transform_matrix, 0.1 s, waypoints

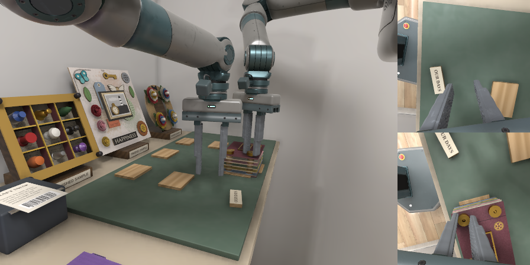R 390 -109 91, 0 0 -100, 97 -23 0, 22. L 427 81 84, 0 -1 -100, 91 40 0, 41. Base. Camera 173 570 295, 49 -84 -22, -86 -51 3
right matrix: 0.233 0.973 0.001 0.390 0.973 -0.233 0.000 -0.109 0.000 0.001 -1.000 0.091; gripper: 0.022
left matrix: -0.405 0.914 0.002 0.427 0.914 0.405 -0.006 0.081 -0.006 -0.001 -1.000 0.084; gripper: 0.041
base: 0.000 0.000 0.000

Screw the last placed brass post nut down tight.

right matrix: 0.586 0.810 0.001 0.390 0.810 -0.586 0.001 -0.110 0.001 0.000 -1.000 0.090; gripper: 0.009
left matrix: -0.405 0.914 0.002 0.427 0.914 0.405 -0.004 0.080 -0.005 0.000 -1.000 0.084
